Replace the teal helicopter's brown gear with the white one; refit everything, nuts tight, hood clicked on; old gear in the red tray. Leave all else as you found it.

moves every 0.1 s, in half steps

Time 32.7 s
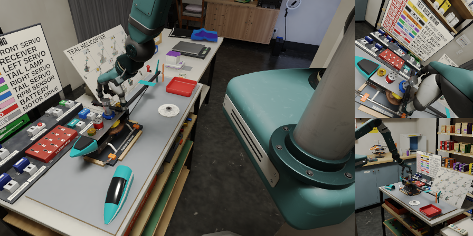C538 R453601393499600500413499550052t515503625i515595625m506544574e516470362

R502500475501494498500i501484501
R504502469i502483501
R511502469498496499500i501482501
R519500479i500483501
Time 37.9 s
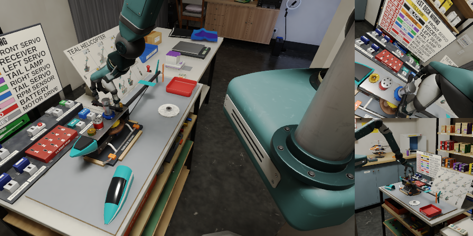C538 R447601397500600500413500550050t515503625i515591625m506544574e514473363

Rt500502498i500494493
R499502502t500503496
Rt500504494i500496492
R500504500t500504493i500497492
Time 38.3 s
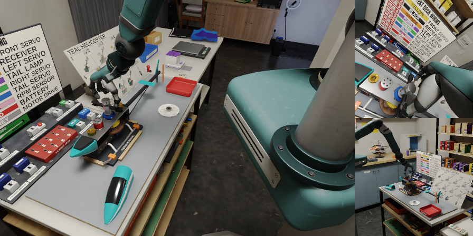C538 R447601397500600500413500550042t515507621i515584618m506544574e514474363

R501504498t500504493i500496492
R500506500t500505491i501496493
R500506500t500505492i501496496
R500508500t500505493i501495498
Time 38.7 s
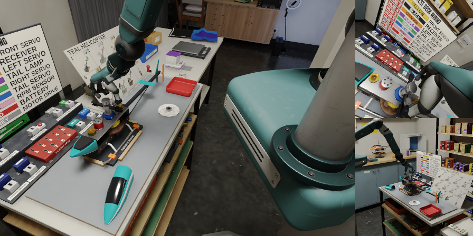C538 R447602397500600500413500550033t516513610i516578608m506544574e514474363

R500506500t501504496
R500506500t501505498i501495500
Rt501505499i501495500
Rt500505500i500495500
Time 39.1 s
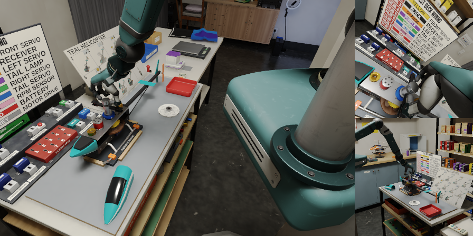C538 R447604397500600500413500550024t516519607i517572608m506544574e513475364

Rt500504500i500495500
Ri500495500
Ri501495500
Rt501503500i501495500
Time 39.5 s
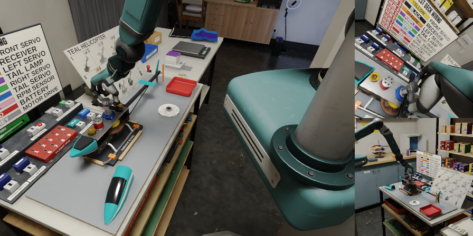C538 R447603397500600500413500550017t516523607i517567608m506544574e513475364

Rt501504500i500500499
Rt501504500
R503500499t501504500
Rt500500499i500497499
